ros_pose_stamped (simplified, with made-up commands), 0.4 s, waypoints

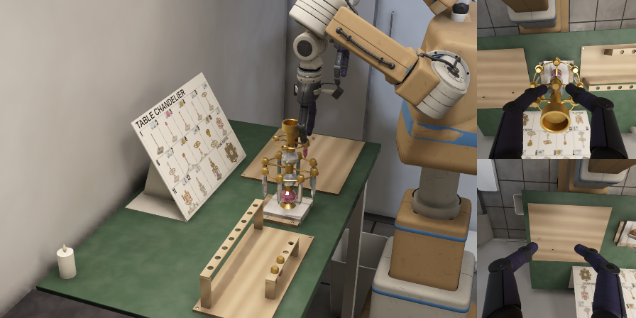R 341 -250 263, 0 0 -100, -1 100 0, 60, tips 0 -39 146, 0 38 147. L 336 125 235, 0 -1 -100, 1 100 -1, 28, tips 0 23 146, 0 -22 147. Base. Camera -62 1595 934, 33 -83 -45, -93 -37 0
right_pose: {position: {x: 0.3407, y: -0.2504, z: 0.2633}, orientation: {x: 0.004, y: -1.000, z: 0.001, w: 0.002}}
right_gripper: {position: 0.0601}
right_thumb: {thumb_x: 0.0000, thumb_y: -0.0389, thumb_z: 0.1462}
right_index: {index_x: 0.0000, index_y: 0.0378, index_z: 0.1465}
left_pose: {position: {x: 0.3361, y: 0.1250, z: 0.2350}, orientation: {x: -0.003, y: -1.000, z: 0.005, w: 0.001}}
left_gripper: {position: 0.0285}
left_thumb: {thumb_x: 0.0000, thumb_y: 0.0229, thumb_z: 0.1464}
left_index: {index_x: 0.0000, index_y: -0.0222, index_z: 0.1465}
base: {forward: 0.0000, left: 0.0000, turn_left: 0.000}

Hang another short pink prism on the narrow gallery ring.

right_pose: {position: {x: 0.3403, y: -0.2506, z: 0.2633}, orientation: {x: 0.004, y: -1.000, z: 0.002, w: 0.002}}
right_gripper: {position: 0.0608}
right_thumb: {thumb_x: 0.0000, thumb_y: -0.0397, thumb_z: 0.1462}
right_index: {index_x: 0.0000, index_y: 0.0382, index_z: 0.1465}
left_pose: {position: {x: 0.3111, y: 0.1806, z: 0.2559}, orientation: {x: -0.153, y: -0.988, z: 0.005, w: 0.002}}
left_gripper: {position: 0.0283}
left_thumb: {thumb_x: 0.0000, thumb_y: 0.0237, thumb_z: 0.1464}
left_index: {index_x: 0.0000, index_y: -0.0226, index_z: 0.1466}
